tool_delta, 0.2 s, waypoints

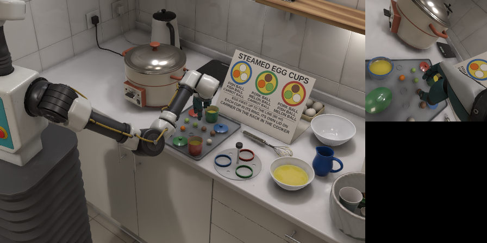R 70 1142 1616, -1 100 0, -11 0 99, 31, tips 15 24 124, 24 70 125, 7 70 126, -10 41 66, -21 39 60. Base. Camera 1236, 0 59 81, 100 0 0

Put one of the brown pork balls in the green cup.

R475503522500499501501t500500500i500500500m500500500r500500500l500500500 B500501500
